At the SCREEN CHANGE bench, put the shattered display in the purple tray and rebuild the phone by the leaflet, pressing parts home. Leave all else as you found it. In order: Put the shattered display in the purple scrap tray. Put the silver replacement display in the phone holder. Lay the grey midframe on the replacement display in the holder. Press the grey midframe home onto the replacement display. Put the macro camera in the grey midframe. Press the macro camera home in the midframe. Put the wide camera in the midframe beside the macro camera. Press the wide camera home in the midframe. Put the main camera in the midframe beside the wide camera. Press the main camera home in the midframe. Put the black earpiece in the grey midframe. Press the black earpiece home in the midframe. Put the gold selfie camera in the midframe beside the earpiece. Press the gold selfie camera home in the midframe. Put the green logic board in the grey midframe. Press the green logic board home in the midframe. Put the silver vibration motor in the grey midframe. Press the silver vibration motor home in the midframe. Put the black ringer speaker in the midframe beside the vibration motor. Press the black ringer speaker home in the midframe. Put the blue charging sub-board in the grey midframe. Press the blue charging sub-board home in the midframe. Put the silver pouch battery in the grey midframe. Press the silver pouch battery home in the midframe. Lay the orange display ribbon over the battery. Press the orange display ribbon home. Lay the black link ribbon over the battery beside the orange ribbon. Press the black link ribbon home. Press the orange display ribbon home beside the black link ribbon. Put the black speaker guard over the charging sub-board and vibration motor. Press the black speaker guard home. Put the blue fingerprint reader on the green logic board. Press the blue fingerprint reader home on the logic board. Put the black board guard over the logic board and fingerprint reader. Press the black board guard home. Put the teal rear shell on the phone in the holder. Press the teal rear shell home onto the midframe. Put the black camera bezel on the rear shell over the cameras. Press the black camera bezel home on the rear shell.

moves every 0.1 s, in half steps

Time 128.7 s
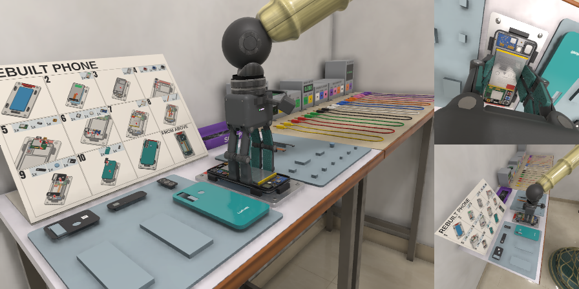C517 R513558394500600500430500429058e621448391

hold
hold
hold
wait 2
R498494500502500502500
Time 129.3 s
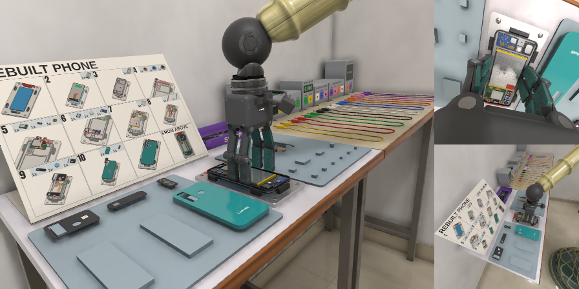C517 R513558394500600500430500429063e621448391

R498488502504500502467
hold
hold
hold
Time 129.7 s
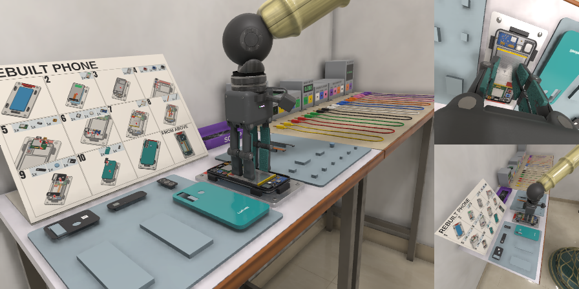C517 R512557394499600502430500429029e622447390

hold
hold
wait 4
R500502498
R500506498
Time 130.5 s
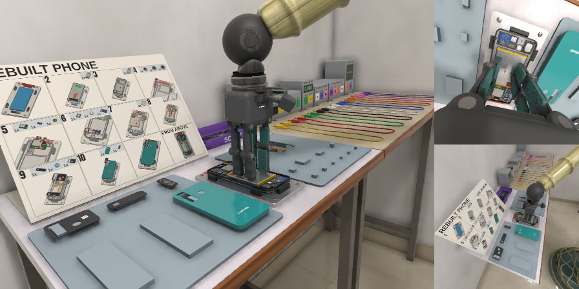C517 R512557394499600502430500429030e622447390

hold
R500502500
R500502500498500498500
hold
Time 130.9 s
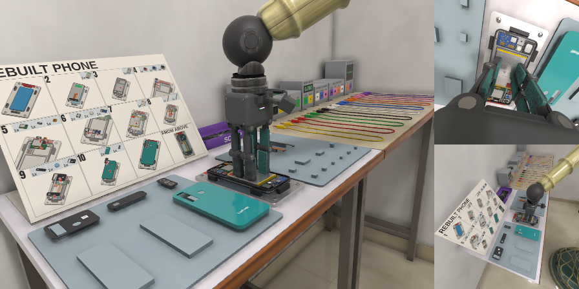C517 R512557394499600501430500429030e621448391

R500502498498500498500
hold
R500500498
R500496498
